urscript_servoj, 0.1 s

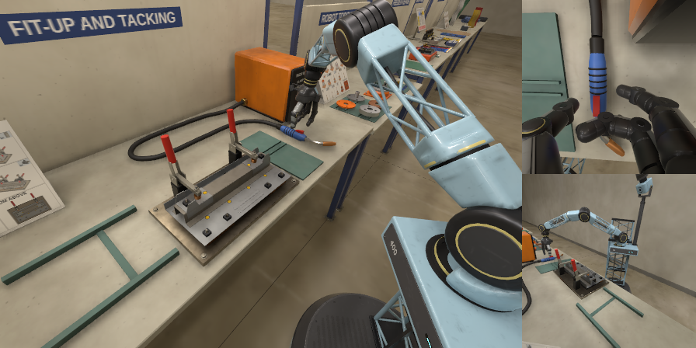R joints 57 60 -29 63 32 65 40, 352 -809 886, 6 3 -100, -61 -79 -6, 16, tips 0 -64 176, 30 20 178, 0 -25 120, -30 21 178. Torso joints 476. Base. Camera 472 284 1433, 4 -77 -64, -99 -10 5
servoj([1.0005, 1.0464, -0.5055, 1.0956, 0.5515, 1.1404, 0.6946])
rq_move(229)
set_thumb([0.000, -0.064, 0.176])
set_index([0.030, 0.020, 0.178])
set_middle([0.000, -0.025, 0.120])
set_ring([-0.030, 0.021, 0.178])
set_torso([0.476])
set_base([0.000, 0.000, 0.0000])

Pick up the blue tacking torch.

servoj([0.9604, 1.0635, -0.5274, 1.1175, 0.5117, 1.0955, 0.6965])
rq_move(228)
set_thumb([0.000, -0.065, 0.176])
set_index([0.030, 0.021, 0.178])
set_ring([-0.030, 0.020, 0.178])
set_torso([0.477])
